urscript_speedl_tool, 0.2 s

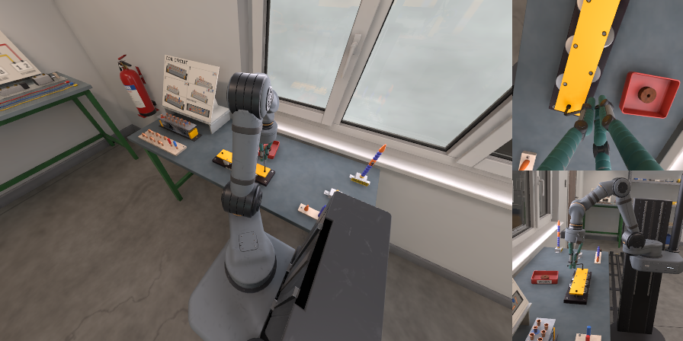R 36 596 605, -1 100 7, -54 -6 84, 9. Base. Head -59 49. Camera 670, 0 75 66, 100 0 0

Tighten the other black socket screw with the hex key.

speedl(in_tool([-0.055, -0.045, 0.004, 0.00, -0.04, 1.02]), a=5)
rq_move(255)
set_base([0.000, 0.000, 0.00])
set_head([0.00, 0.00])
